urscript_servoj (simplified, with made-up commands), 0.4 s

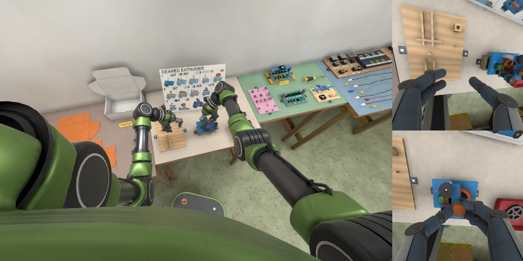R joints -21 40 38 38 -92 73, 587 50 122, -4 -2 -100, 59 -81 -1, 16, tips 0 -16 144, 12 16 146, -12 17 146. L joints 19 -1 97 53 -87 99, 492 231 137, 11 -22 -97, 43 -87 24, 42, tips 0 30 146, 12 -29 147, -12 -29 146. Torso joints 826. Base. Head 13 63. Camera 96 15 962, 44 10 -89, 22 -98 0
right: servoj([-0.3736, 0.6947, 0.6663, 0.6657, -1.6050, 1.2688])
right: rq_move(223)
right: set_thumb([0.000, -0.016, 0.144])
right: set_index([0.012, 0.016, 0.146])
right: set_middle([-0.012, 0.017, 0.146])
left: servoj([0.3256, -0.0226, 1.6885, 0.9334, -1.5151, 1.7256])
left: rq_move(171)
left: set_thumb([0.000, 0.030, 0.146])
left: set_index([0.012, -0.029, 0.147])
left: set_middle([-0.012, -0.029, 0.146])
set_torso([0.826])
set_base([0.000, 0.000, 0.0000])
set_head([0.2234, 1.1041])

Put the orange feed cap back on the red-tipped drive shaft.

right: servoj([-0.3728, 0.7202, 0.5868, 0.6655, -1.5634, 1.2347])
right: rq_move(253)
right: set_thumb([0.000, 0.010, 0.130])
right: set_index([0.012, -0.005, 0.136])
right: set_middle([-0.012, -0.007, 0.134])
left: servoj([0.3249, -0.0193, 1.6838, 0.9330, -1.5144, 1.7259])
left: rq_move(170)
left: set_thumb([0.000, 0.029, 0.146])
set_base([0.000, 0.000, -0.0001])
